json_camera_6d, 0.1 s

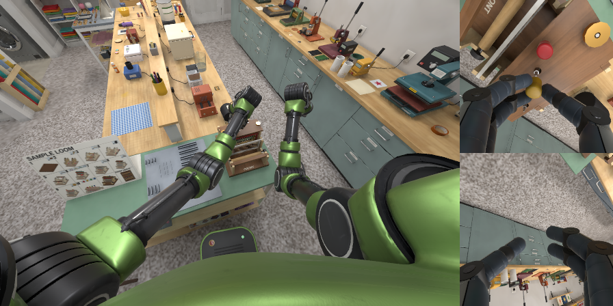R 342 -220 827, 7 -6 100, -90 -43 3, 25, tips 0 -22 145, 12 20 147, -12 20 146. L 50 -156 846, 13 43 89, -85 -42 32, 9, tips 0 13 145, 12 -13 146, -12 -12 147. Base. Camera 899, 0 -52 -85
{"right": {"position": [0.342, -0.220, 0.827], "rotation": [-0.424, 0.902, 0.081, -0.904, -0.427, 0.034], "gripper": 0.025, "thumb": [0.000, -0.022, 0.145], "index": [0.012, 0.020, 0.147], "middle": [-0.012, 0.020, 0.146]}, "left": {"position": [0.050, -0.156, 0.846], "rotation": [-0.517, 0.799, -0.308, -0.846, -0.423, 0.324], "gripper": 0.009, "thumb": [0.000, 0.013, 0.145], "index": [0.012, -0.013, 0.146], "middle": [-0.012, -0.012, 0.147]}, "base": [0.000, 0.000, 0.000]}

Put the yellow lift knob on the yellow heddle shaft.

{"right": {"position": [0.342, -0.220, 0.828], "rotation": [-0.423, 0.902, 0.081, -0.904, -0.427, 0.034], "gripper": 0.025, "thumb": [0.000, -0.022, 0.145], "index": [0.012, 0.020, 0.147], "middle": [-0.012, 0.021, 0.146]}, "left": {"position": [0.050, -0.154, 0.850], "rotation": [-0.516, 0.799, -0.308, -0.847, -0.422, 0.323], "gripper": 0.000, "thumb": [0.000, 0.000, 0.139], "index": [0.012, -0.002, 0.141], "middle": [-0.012, 0.000, 0.142]}, "base": [0.000, 0.000, 0.000]}
